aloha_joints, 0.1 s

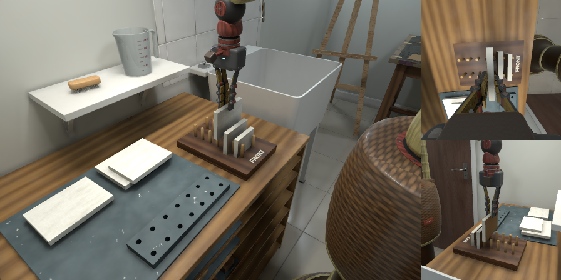R joints -7 2 61 72 0 45 87, 577 68 932, 0 0 -100, -99 -17 0, 15. Torso joints 259. Base. Camera 42 613 1310, 62 -55 -56, -67 -75 -1
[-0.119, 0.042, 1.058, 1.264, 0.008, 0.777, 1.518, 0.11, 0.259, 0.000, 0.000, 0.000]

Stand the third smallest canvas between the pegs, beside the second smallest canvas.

[-0.119, 0.055, 1.064, 1.260, 0.008, 0.761, 1.518, 0.00, 0.259, 0.000, 0.000, 0.000]
